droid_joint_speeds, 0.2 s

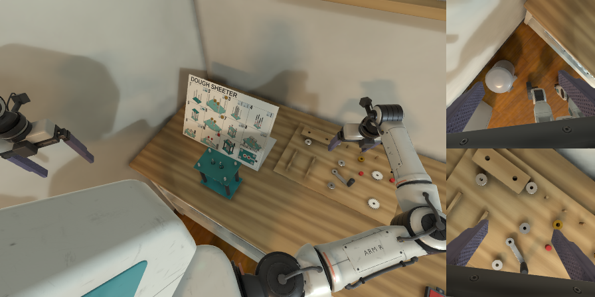R joints 93 96 -91 75 -91 79 2, 368 -698 133, 21 -8 -97, -38 -92 -1, 110. L joints 131 31 -115 73 123 -99 37, 509 222 349, 0 0 -100, 0 -100 0, 128. Torso joints 392. Base. Camera 44 -180 890, 54 -8 -84, -30 -95 -10

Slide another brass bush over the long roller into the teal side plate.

[-0.24, -0.15, -0.16, -0.81, 0.19, -0.47, -0.09, 0.14, 0.00, 0.00, 0.00, 0.00, 0.00, 0.00, 0.00, 0.00, 0.000, 0.000, 0.000, 0.00]
